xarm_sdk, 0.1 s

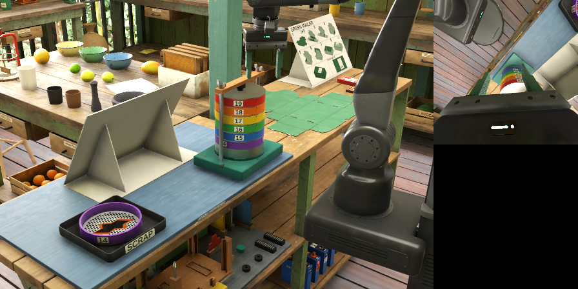R 375 -24 364, 1 0 -100, 78 63 1, 70. Camera -261 1218 796, 49 -77 -42, -84 -54 0
arm.set_servo_cartesian([375.2, -23.6, 363.7, 179.7, 0.1, 128.9])
arm.set_gripper_position(543)

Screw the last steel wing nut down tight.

arm.set_servo_cartesian([367.4, -22.4, 363.6, 179.9, -0.1, 128.8])
